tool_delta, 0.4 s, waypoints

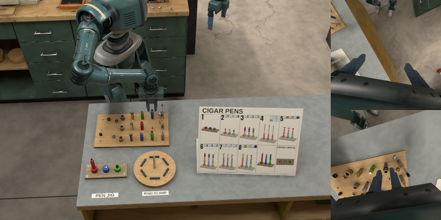R -82 1357 1257, 0 100 0, 100 0 2, 22. L 225 1066 1539, 0 100 0, 58 0 81, 110. Base. Camera 1441, -1 74 68, 100 1 0

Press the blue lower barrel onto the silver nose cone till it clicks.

R500500513500500500500 B500500500
